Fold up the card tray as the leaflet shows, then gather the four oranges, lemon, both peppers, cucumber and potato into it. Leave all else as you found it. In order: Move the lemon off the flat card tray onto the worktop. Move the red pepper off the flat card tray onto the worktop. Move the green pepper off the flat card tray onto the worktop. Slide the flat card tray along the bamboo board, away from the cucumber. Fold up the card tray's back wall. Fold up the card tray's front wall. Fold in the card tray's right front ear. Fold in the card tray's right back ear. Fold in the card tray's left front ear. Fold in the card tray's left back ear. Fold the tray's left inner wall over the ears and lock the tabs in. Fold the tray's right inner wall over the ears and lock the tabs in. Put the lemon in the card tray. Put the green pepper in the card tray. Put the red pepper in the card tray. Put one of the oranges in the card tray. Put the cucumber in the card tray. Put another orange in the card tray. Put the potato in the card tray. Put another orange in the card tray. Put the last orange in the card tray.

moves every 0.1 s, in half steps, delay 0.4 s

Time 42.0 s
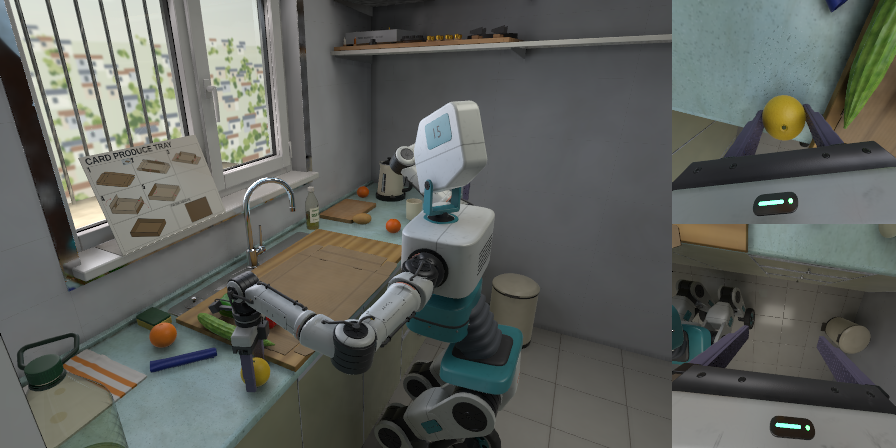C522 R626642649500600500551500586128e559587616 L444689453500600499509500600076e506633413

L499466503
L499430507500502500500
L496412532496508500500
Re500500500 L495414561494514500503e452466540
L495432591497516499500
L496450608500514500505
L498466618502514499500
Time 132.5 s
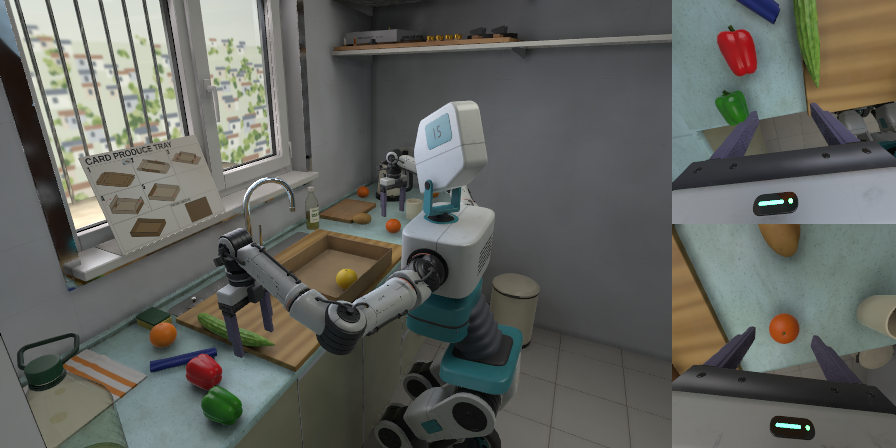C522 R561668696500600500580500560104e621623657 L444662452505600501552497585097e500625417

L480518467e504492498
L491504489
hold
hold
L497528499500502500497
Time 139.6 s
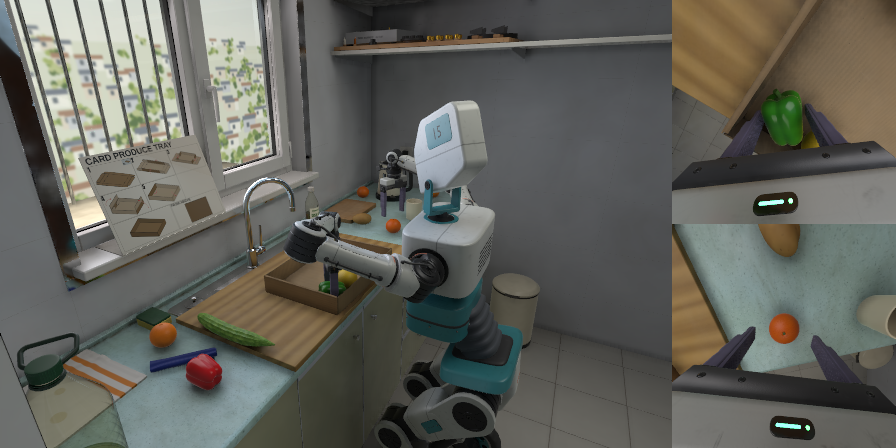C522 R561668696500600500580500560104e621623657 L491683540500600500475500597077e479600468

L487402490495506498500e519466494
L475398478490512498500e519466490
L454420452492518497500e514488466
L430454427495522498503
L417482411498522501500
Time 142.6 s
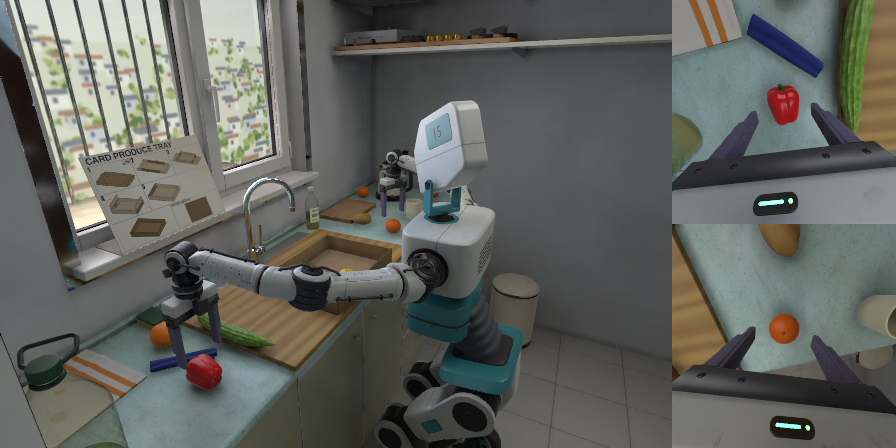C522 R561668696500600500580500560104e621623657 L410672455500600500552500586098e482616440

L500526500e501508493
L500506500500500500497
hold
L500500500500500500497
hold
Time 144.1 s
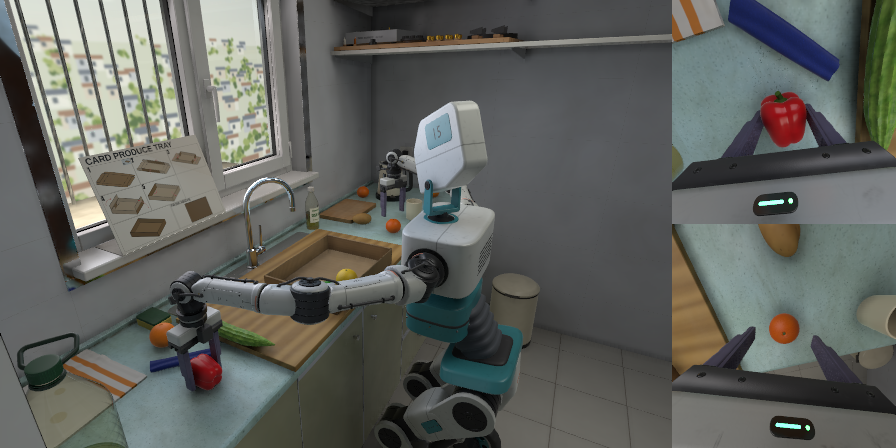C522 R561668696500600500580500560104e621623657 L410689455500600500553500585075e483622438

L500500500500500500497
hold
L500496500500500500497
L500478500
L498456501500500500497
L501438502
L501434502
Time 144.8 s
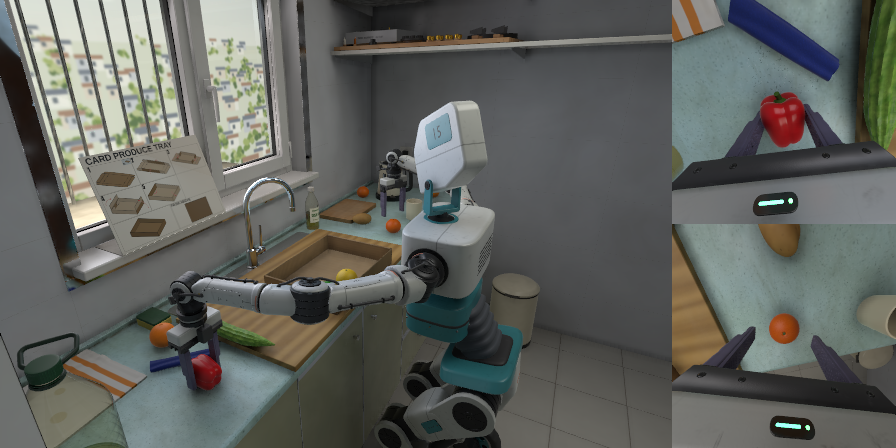C522 R561668696500600500580500560104e621623657 L410689455500600500553500585068e483622438

L500456500500500500497
hold
hold
hold
L515476526
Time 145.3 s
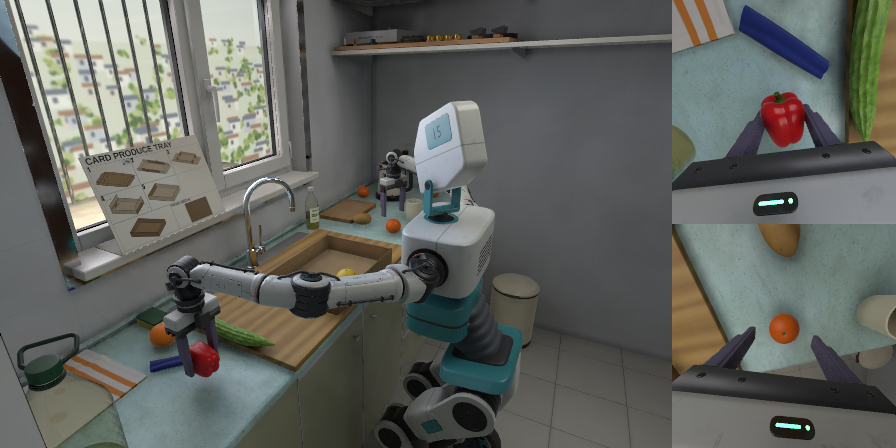C522 R561668696500600500580500560104e621623657 L410677455500600500553500585067e483618439

L534454555
L551454580e515480485
L562470595e512482488
L565480603500500500500e506486498
L566482605e500488506
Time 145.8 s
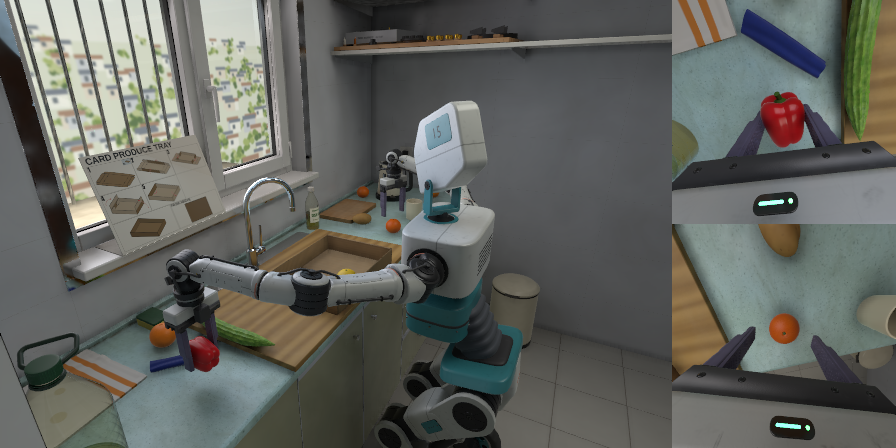C522 R561668696500600500580500560104e621623657 L411674457501600500553500585067e483617439

L568482606e494484518
L568482606e490478528
L567484608e487478536
L567486608e486476543
L568488606499500498500e485474552
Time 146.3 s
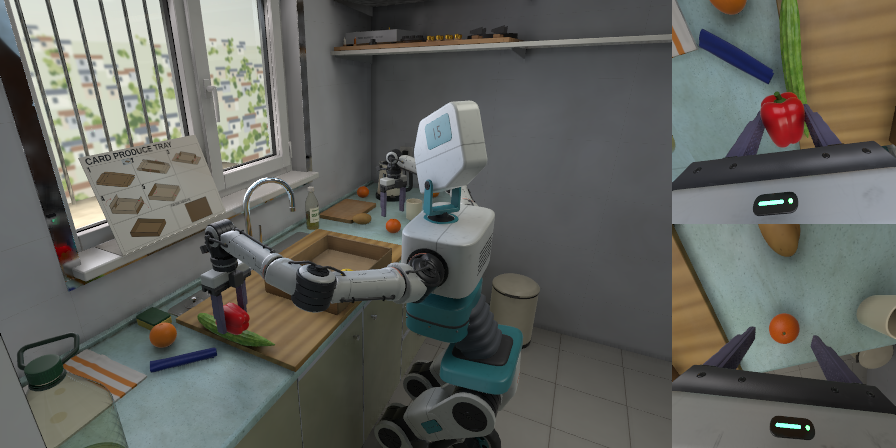C522 R561668696500600500580500560104e621623657 L427665482499600499553501585067e485613437

L569486608e486472560
L567488608e487472566
L567492606502500499500e491470571
L568498606
L568506606
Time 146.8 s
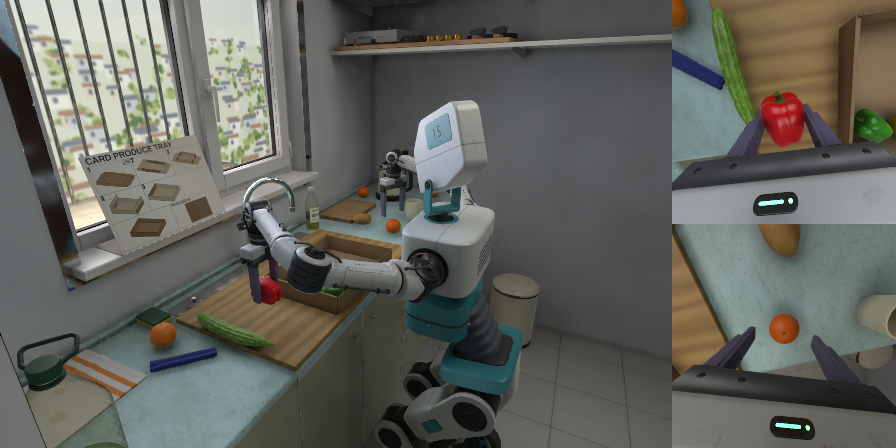C522 R561668696500600500580500560104e621623657 L446661511499600498553502585067e482606448

L564526599
L556548587e495504570
L534574555504500498500e490518543
L516590523e485532517
L504578505504500498500e486532504
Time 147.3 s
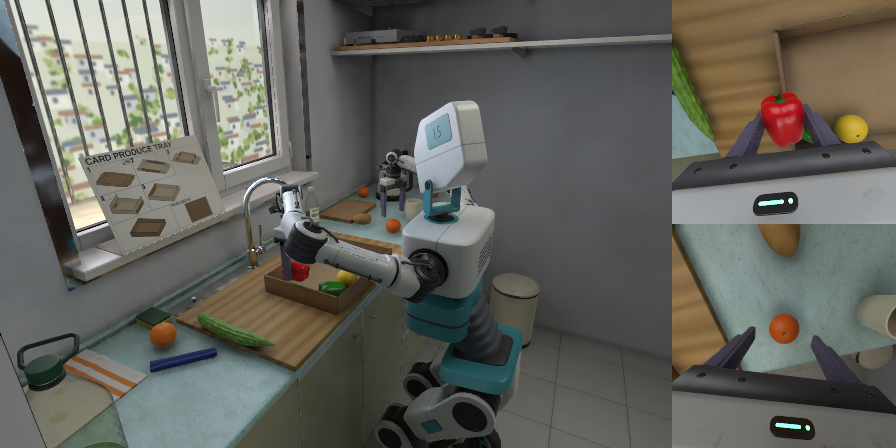C522 R561668696500600500580500560104e621623657 L464660540499600498553502585067e479599468

L500554500504500498514e491522499
L500526500502500499500
hold
L499500498
hold
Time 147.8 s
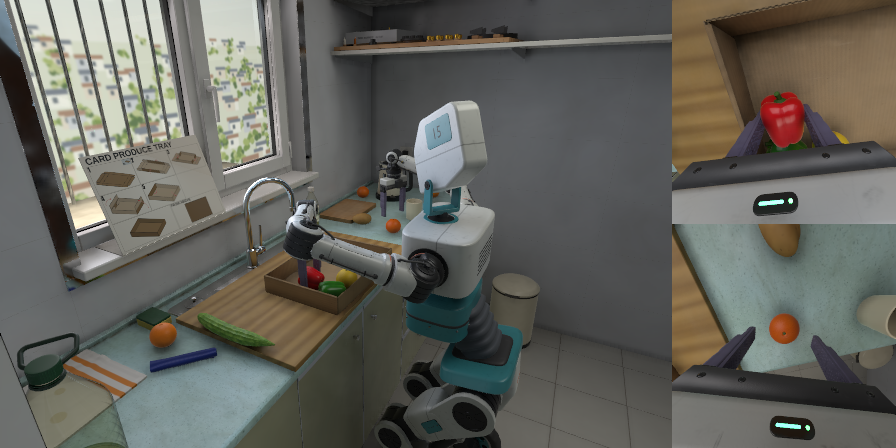C522 R561668696500600500580500560104e621623657 L473679553500600499553501585067e477604479

hold
hold
hold
L496464502501500502500
L488426503500498504500
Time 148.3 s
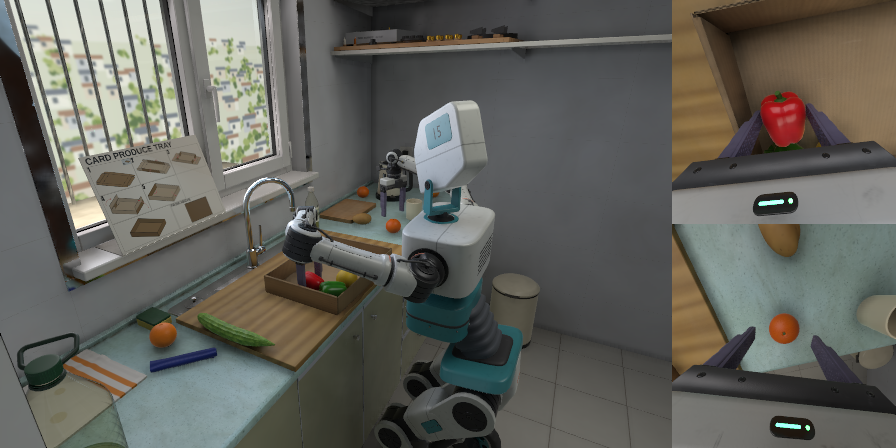C522 R561668696500600500580500560104e621623657 L473682553500600500553500585081e476606479

L470402500500496511500
L447402492502494514500e520458491
L421430466504492516500e513474464
L401464440507490517506e504498438
L391490427509492516500e499514426
L392502424509492516512e500522428
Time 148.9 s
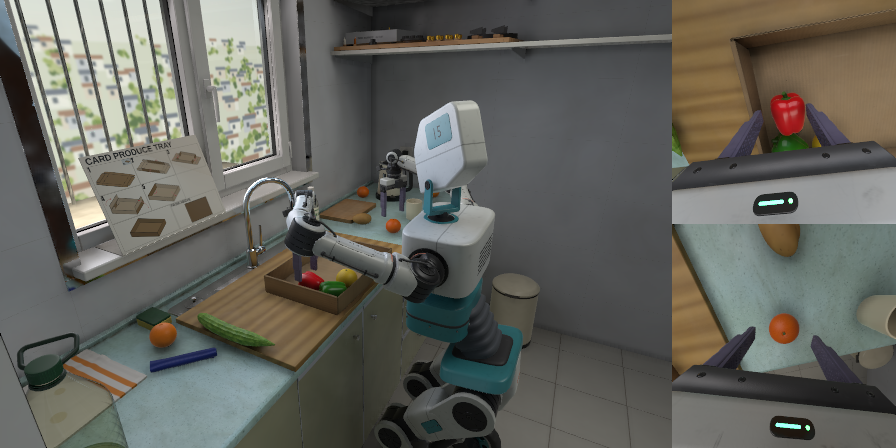C522 R561668696500600500580500560104e621623657 L468666553495600501551502586081e478601478

L394504423509492516500e502526434
L392504424507492517506e504526442
L392504424507492517500e504526448
L394506423507494517506e505526455
L394510423507494517500e505526461
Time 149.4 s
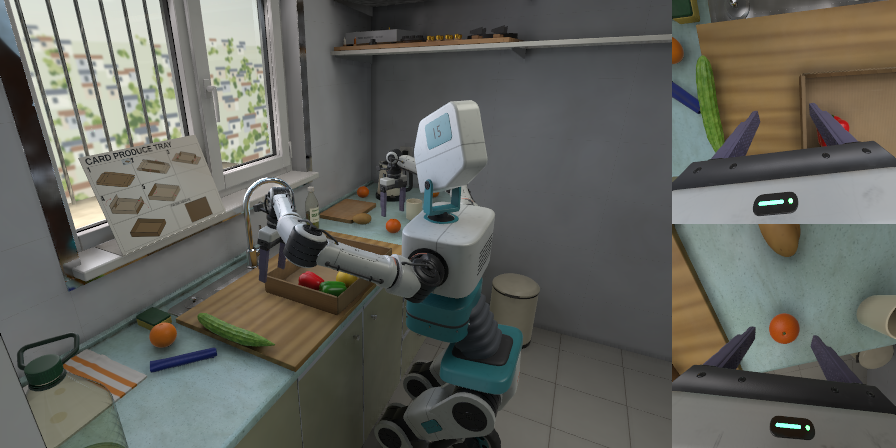C522 R561668696500600500580500560104e621623657 L441659536480598507544502590093e480600463

L394510423507492517500e504524468
L394510423507492517500e501524476
L394510423507492517500e496524486
L395512425506494515500e496522495
L401514429506494515500
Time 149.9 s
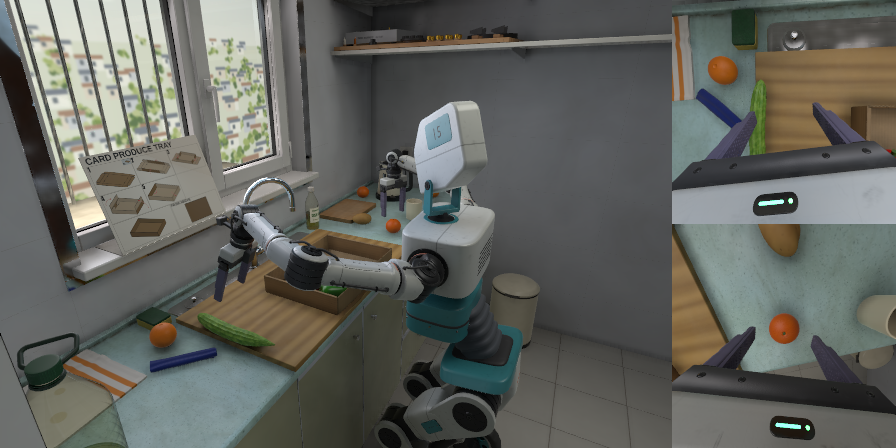C522 R561668696500600500580500560104e621623657 L411661515466593512537502593105e481608449

L420520445505494513500
L442526461505496511500
L471518482
L491506495
hold
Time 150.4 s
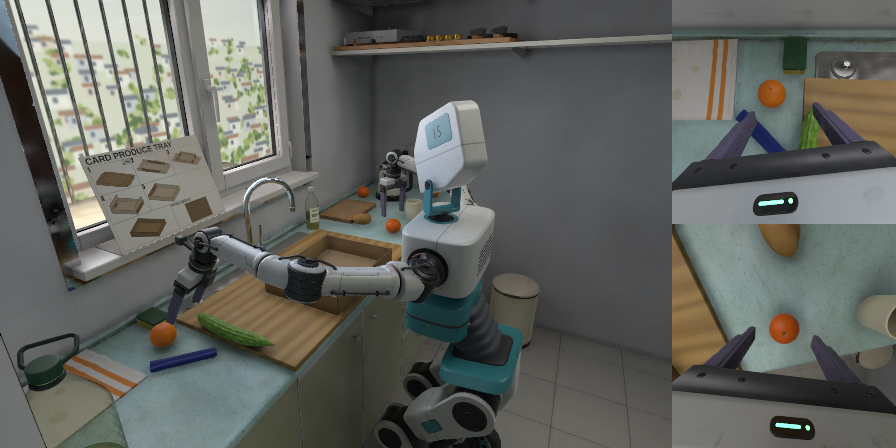C522 R561668696500600500580500560104e621623657 L383665494453587515531500595105e480614447

hold
hold
hold
L499500503
hold
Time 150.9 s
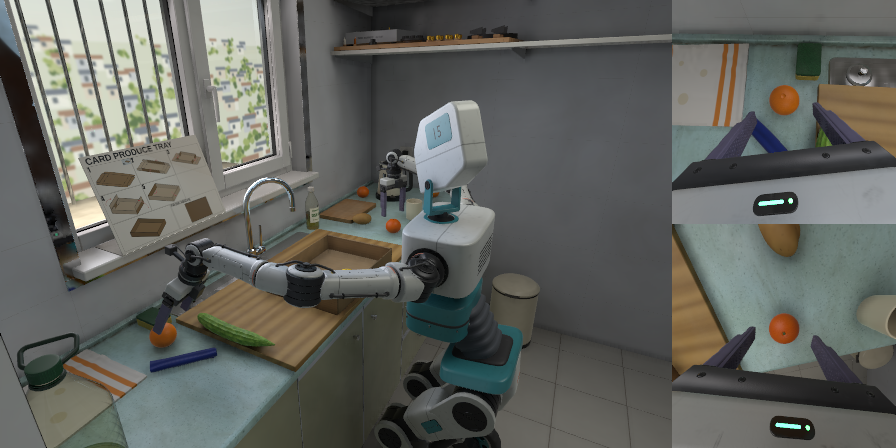C522 R561668696500600500580500560104e621623657 L378668490450585516530500595105e479617447

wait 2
L489516509500486500500
L478534516500474500495
L472546516498472501500
L470548511498476501500
L467552510500486500500
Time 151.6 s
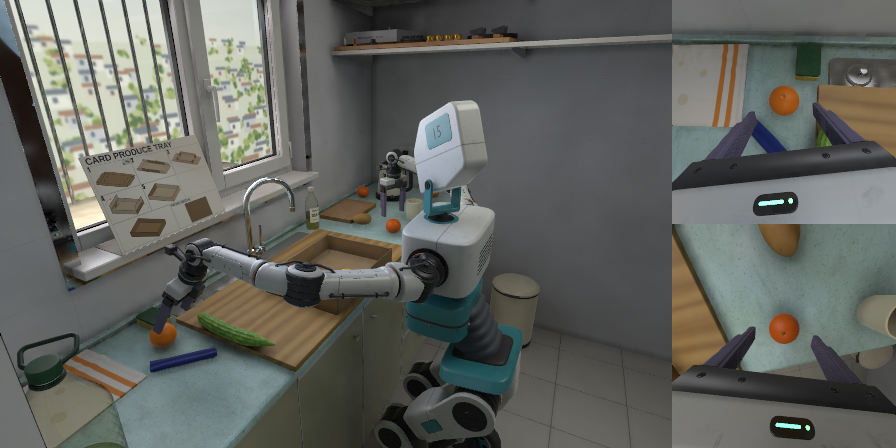C522 R561668696500600500580500560104e621623657 L378668491450585516530500595105e479617447

L466554506501496502495
L469548504501500502500
L477536503500500500495
L487520501
L496506500501500502495
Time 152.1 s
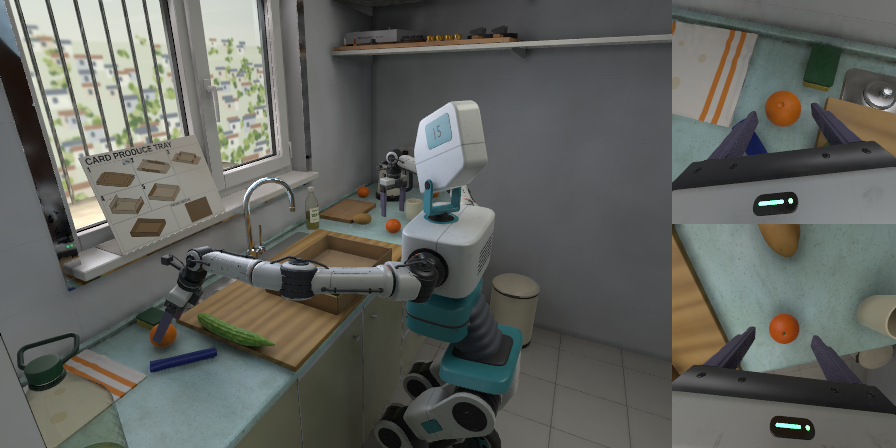C522 R561668696500600500580500560104e621623657 L370680494448585505510500600100e474621460

hold
L500498500500500500495
hold
L500500500500500500495
hold
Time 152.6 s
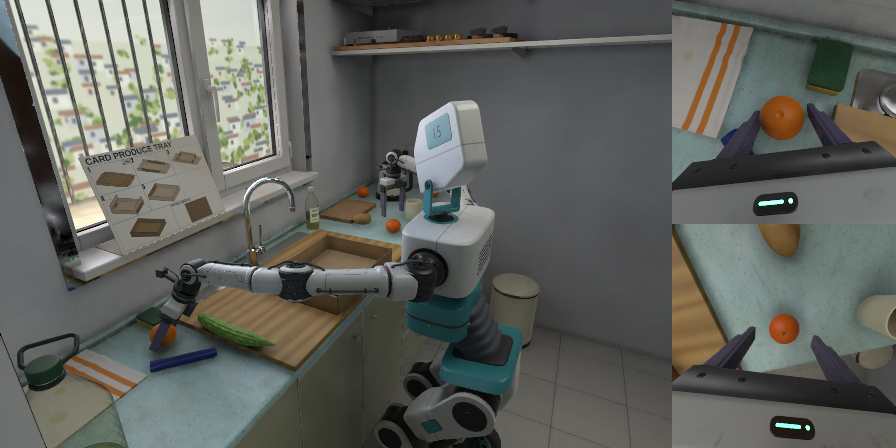C522 R561668696500600500580500560104e621623657 L365688495448585505510500600085e472627468

L500500500500500500495
hold
L500496500500500500495
L506480500e502480490
L513460499
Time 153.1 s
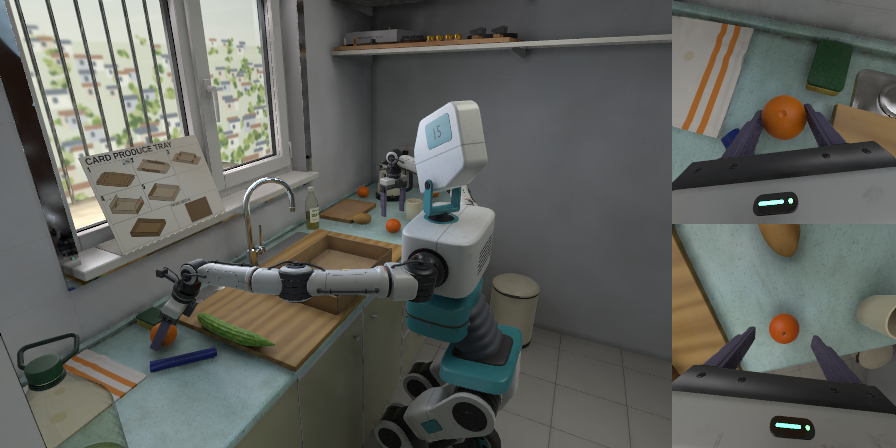C522 R561668696500600500580500560104e621623657 L365688495448585505510500600075e472627468

R502500499 L521442498500500500495
L523438497
L514458498
L506486500500500500505
L501500502
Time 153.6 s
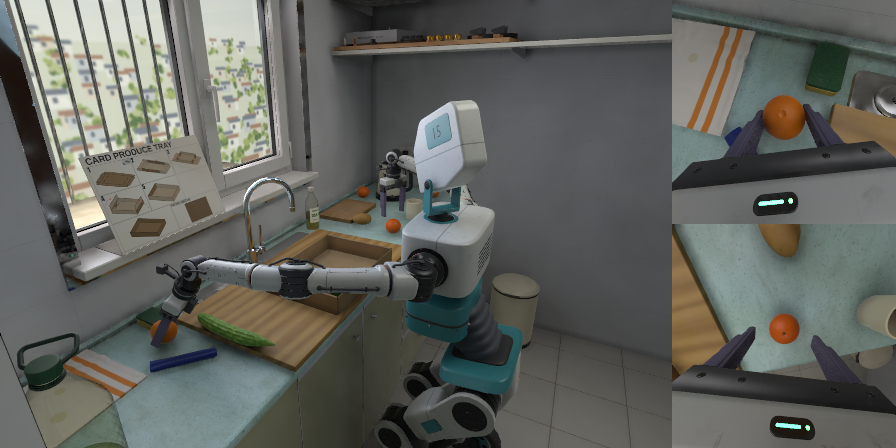C522 R561668696500600500580500560104e621623657 L366684495447585505510500600071e473624465

hold
hold
hold
L519472520500494500500
L542448543500486500500
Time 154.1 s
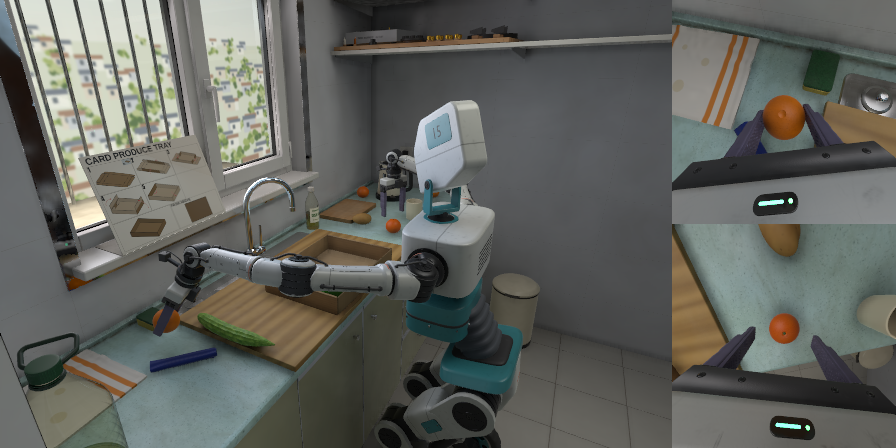C522 R561668696500600500580500560104e621623657 L370676495448585505510500600070e474619461

L566446563500480500500e513452499
L581462574500476500500e510454509
L588472580500474500500e509460520
L591476581499474498500e508462534
L593480580499474498500e504466546
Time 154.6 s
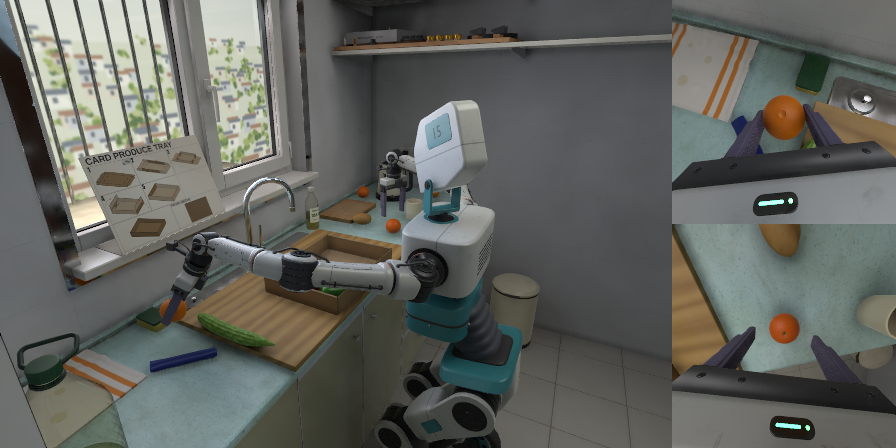C522 R561668696500600500580500560104e621623657 L376668501447585501502500600070e475616460

L595482581499474498500e505470554
L597486581502474499500e507470562
L599488580502472499500e510472570
L600490577499472498500e513476577
L601492575499474498500e515482581
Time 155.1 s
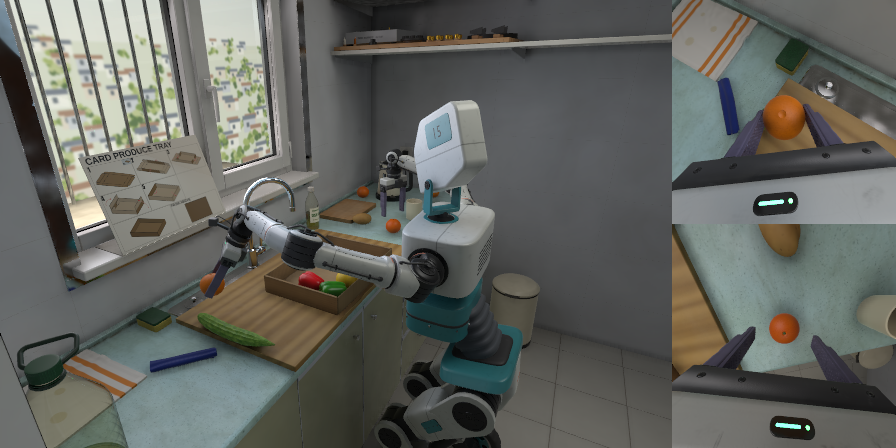C522 R561668696500600500580500560104e621623657 L400661522448584488478500598070e477604467

L601494575500474500500e519486581
L602498572502474499500e522490584
L604502571501474497500e528494586
L605504569499474498500e533500588
L606510566500472500500e537506587
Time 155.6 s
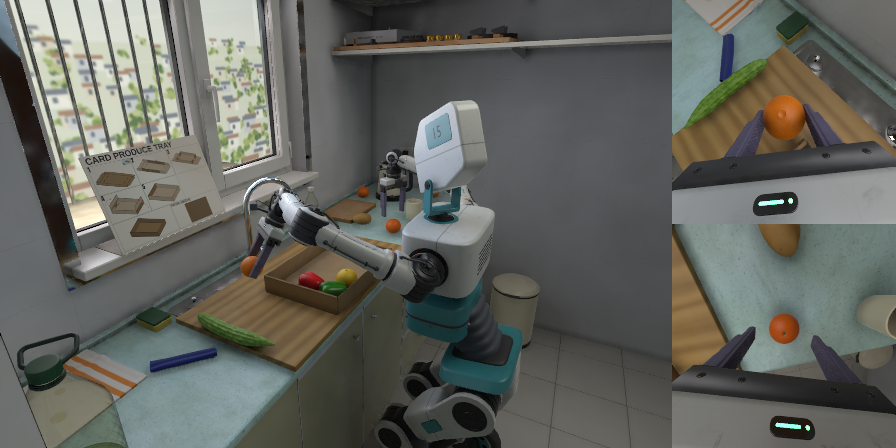C522 R561668696500600500580500560104e621623657 L427659544453585475454500589070e480597486

L609518563501472502500e538512580
L609532552500474500500e544506573
L606548540499474498500e544508562
L586564524502478499500e525520548
L564574512502484499500e509528531
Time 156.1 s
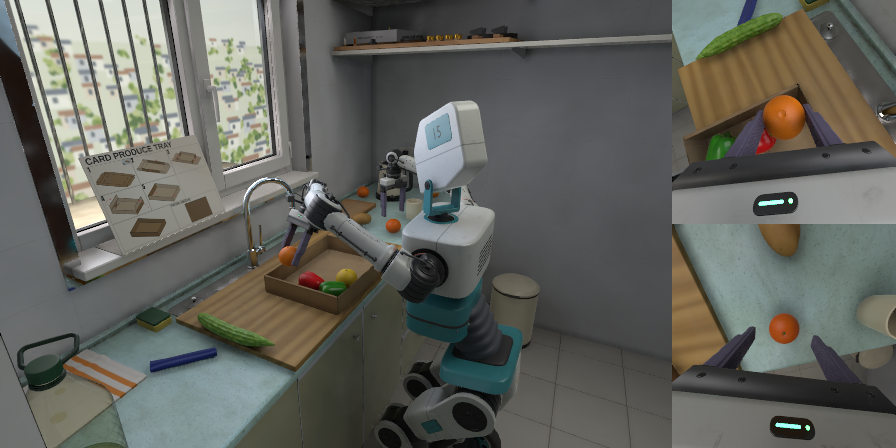C522 R561668696500600500580500560104e621623657 L456660562461585464432500574070e489597510

L536566504502490499500
L516550502499496498514
L505526502
hold
L500500500
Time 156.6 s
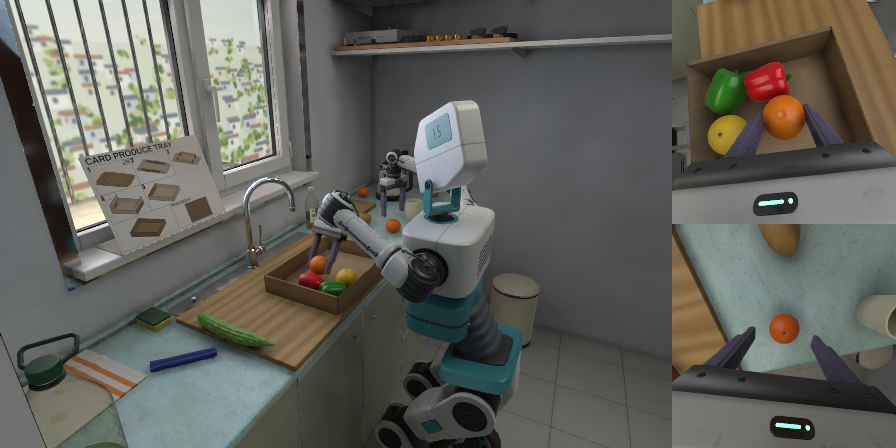C522 R561668696500600500580500560104e621623657 L479676570469585457419500559070e497601525

hold
hold
hold
hold
hold
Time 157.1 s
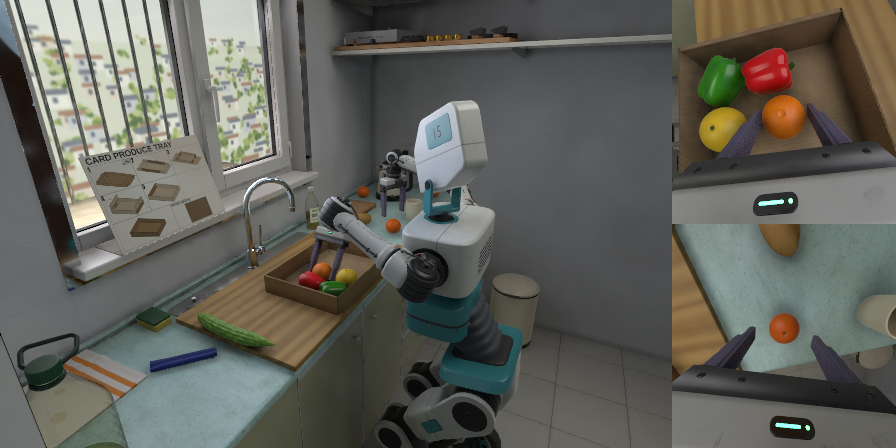C522 R561668696500600500580500560104e621623657 L481681570470585456419501558084e497605527

L499500498
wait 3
L495464493502502499500
L487430484503508497500
L469416463506520493500
L451422440508532488500e464442394
L436440421511542485500e454454365
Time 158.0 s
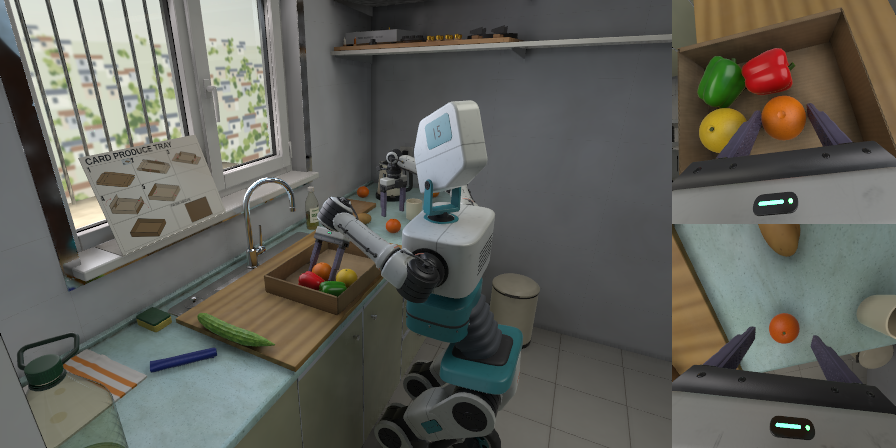C522 R561668696500600500580500560104e621623657 L481681570470585457419501558084e496605527

L430458412510546483495e452478351
L426476407510550483500e458502349
L424488406508550483490e467520351
L423494405507550482500e480534361
L423496405505552481494e491542376
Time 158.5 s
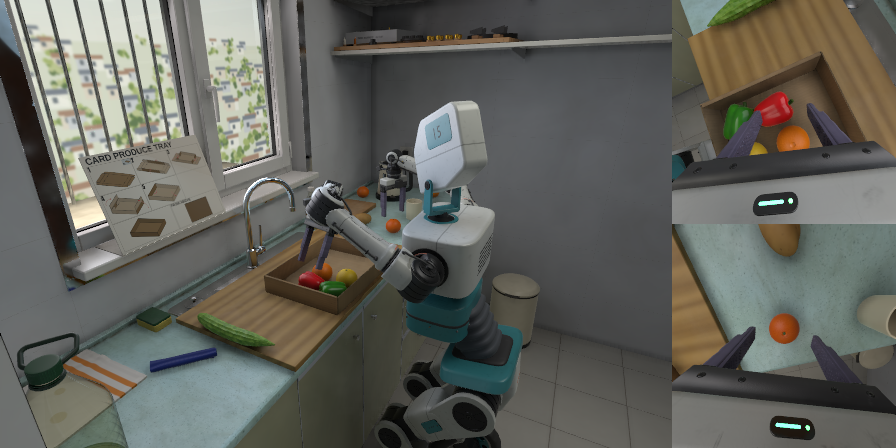C522 R561668696500600499580500560104e621623657 L470662558468590470435502576084e489592503

L425498404503552481500e499544394
L425498404501552482500e504540416
L424500402500552480500
L426502401499550481500
L428504402497550482500
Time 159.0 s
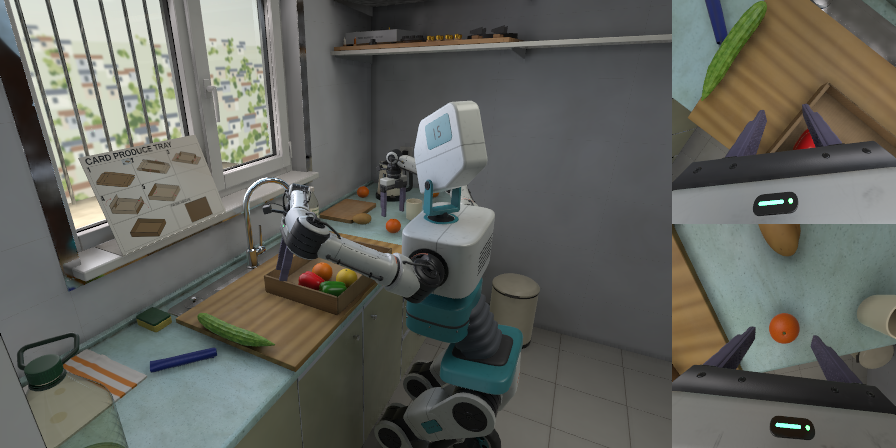C522 R561668696500600499580500560104e621623657 L449658532475597493478502598068e481598463

L431506408496550484497
L444516424495540487500e492508512
L460524445492528492500
L478516473495516498497
L492506492498504501497
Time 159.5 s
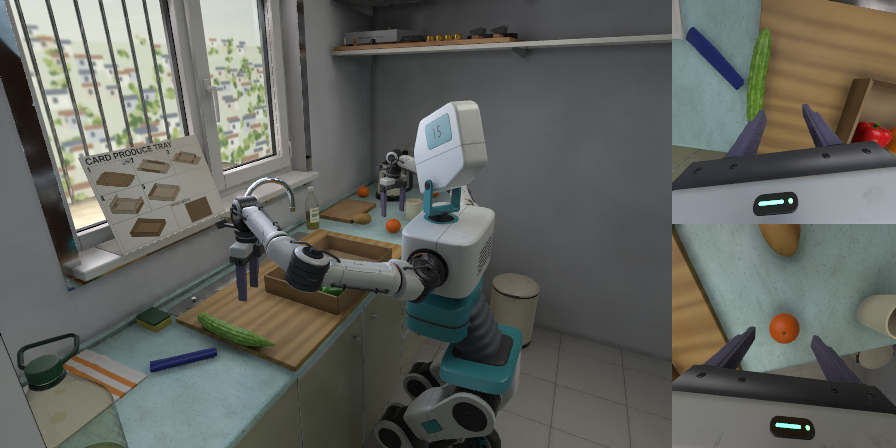C522 R561668696500600500580500560104e621623657 L429658505493600502527500596068e481608448

hold
L501498502498500501500
hold
hold
hold
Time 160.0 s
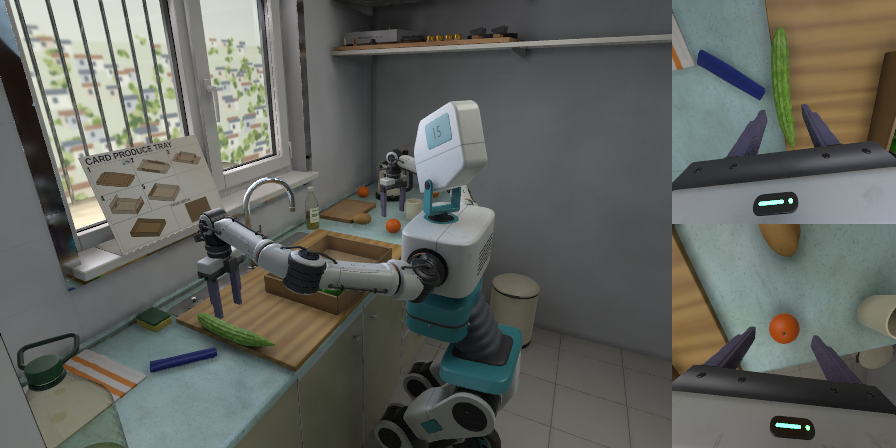C522 R561668696500600500580500560104e621623657 L420662492501600501548499588065e480610450

L500532500500500500495
L500562500
L499578498
L500578500500500500497
L500570500e499520492
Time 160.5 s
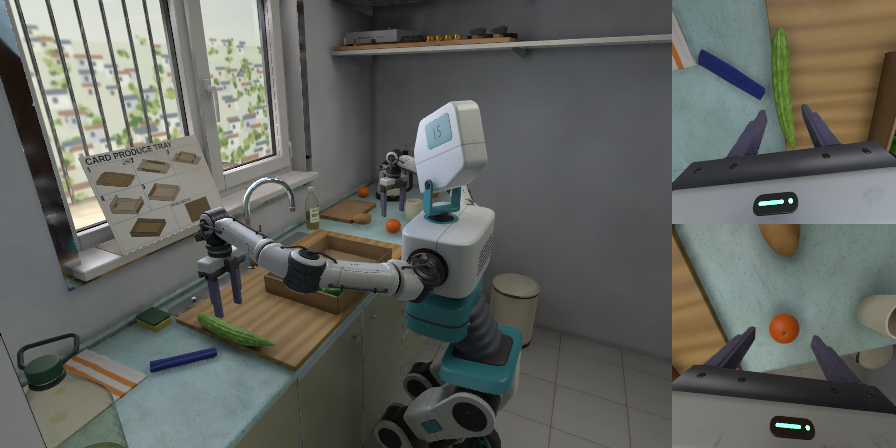C522 R561668696500600500580500560104e621623657 L420662492500600500548500588065e480610450

L500554500e501512493
L500528500
hold
hold
L500500500501500502495
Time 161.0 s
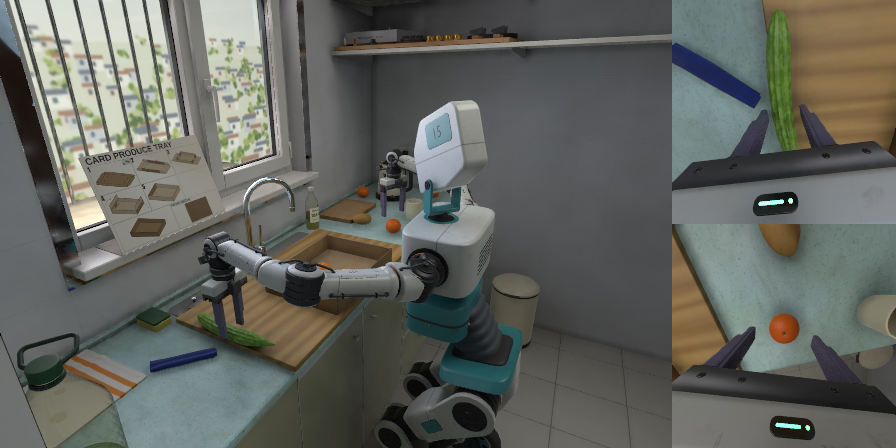C522 R561668696500600500580500560104e621623657 L420681492501600499548500588058e479617447

hold
hold
hold
L500498500500500500495
hold
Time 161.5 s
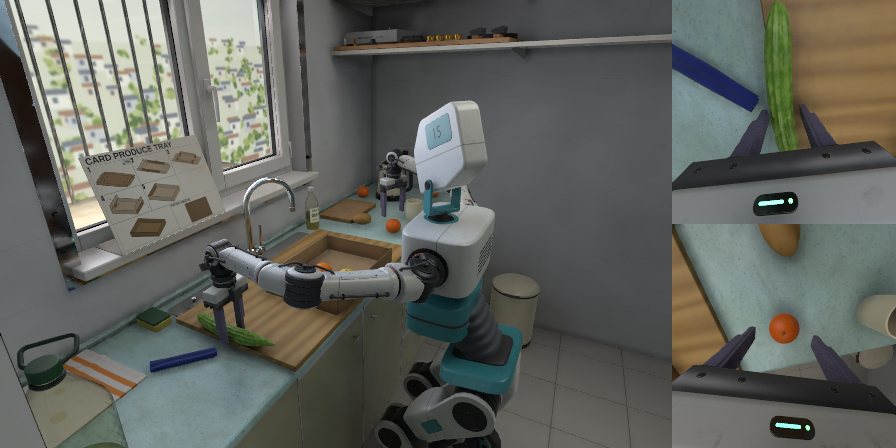C522 R561668696500600500580500560104e621623657 L420685492500600500548500588058e479618446

L500500500500500500495
hold
L500500500500500500495
hold
L500500500500500500495
